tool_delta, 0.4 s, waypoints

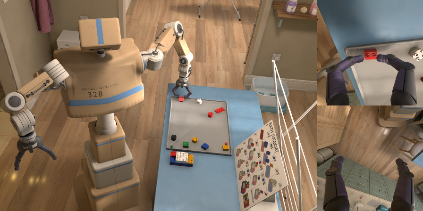R -450 1064 839, 0 100 0, 92 0 40, 126, tips 0 -74 146, 0 74 147. L 219 1398 1695, 0 100 0, 99 0 -17, 28, tips 0 22 130, 0 -22 130. Base. Camera 1431, 3 66 75, 100 -5 0

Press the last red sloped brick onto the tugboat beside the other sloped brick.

R500500500i500500500 L500500506500500500501t500500500i500500500
